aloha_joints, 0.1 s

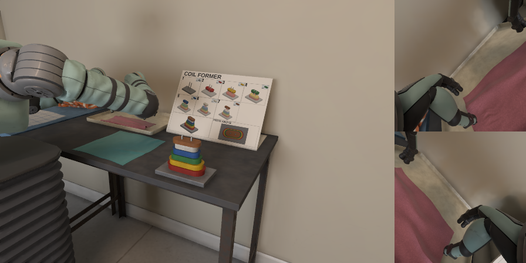R joints 70 32 -49 78 57 -86 77, 666 -100 57, 4 0 -100, 100 1 4, 51, tips 13 7 105, 18 70 105, 4 71 105. L joints 59 14 -18 76 38 -96 60, 669 103 57, 4 0 -100, -100 -1 -4, 53, tips 13 -6 105, 18 -72 105, 3 -72 105. Torso joints 187. Base. Camera -290 -825 407, 85 41 -34, 45 -89 3
[1.024, 0.241, -0.313, 1.330, 0.664, -1.682, 1.053, 0.66, 0.013, -0.006, 0.105, 0.018, -0.072, 0.105, 0.003, -0.072, 0.105, 1.219, 0.562, -0.847, 1.355, 0.998, -1.501, 1.348, 0.63, 0.013, 0.007, 0.105, 0.018, 0.070, 0.105, 0.004, 0.071, 0.105, 0.187, 0.000, 0.000, 0.000]

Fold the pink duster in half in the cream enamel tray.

[1.032, 0.236, -0.307, 1.336, 0.671, -1.704, 1.060, 0.69, 0.013, -0.005, 0.105, 0.018, -0.074, 0.105, 0.003, -0.073, 0.105, 1.222, 0.568, -0.842, 1.366, 1.010, -1.518, 1.353, 0.65, 0.013, 0.007, 0.105, 0.018, 0.071, 0.105, 0.004, 0.071, 0.105, 0.187, 0.000, 0.000, 0.000]
